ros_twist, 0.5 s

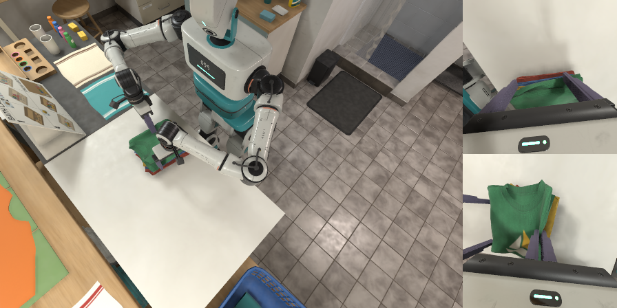R 405 -81 92, 4 26 -97, -14 -96 -26, 6. L 423 89 78, -2 -14 -99, 99 -14 0, 122. Base. Camera 590 511 980, -35 -26 -90, -70 71 7

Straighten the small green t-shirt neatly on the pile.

right_twist: {linear: {x: -0.005, y: -0.015, z: 0.000}, angular: {x: 0.00, y: 0.00, z: -0.08}}
right_gripper: {position: 0.005}
left_twist: {linear: {x: 0.000, y: 0.000, z: 0.000}, angular: {x: 0.00, y: 0.00, z: 0.00}}
left_gripper: {position: 0.122}
cmd_vel: {linear: {x: 0.000, y: 0.000}, angular: {z: 0.000}}
